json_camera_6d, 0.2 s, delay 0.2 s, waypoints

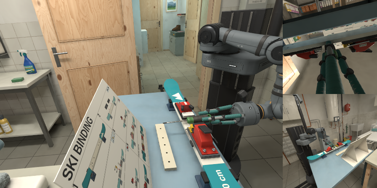R 261 103 662, -99 13 5, 8 83 -55, 32. Base. Camera 471, -7 -89 -45
{"arm": {"position": [0.261, 0.103, 0.662], "rotation": [0.117, 0.538, 0.835, 0.083, 0.832, -0.548], "gripper": 0.032}, "base": [0.000, 0.000, 0.000]}

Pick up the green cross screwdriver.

{"arm": {"position": [0.261, 0.099, 0.659], "rotation": [0.117, 0.538, 0.835, 0.085, 0.832, -0.548], "gripper": 0.016}, "base": [0.000, 0.000, 0.000]}
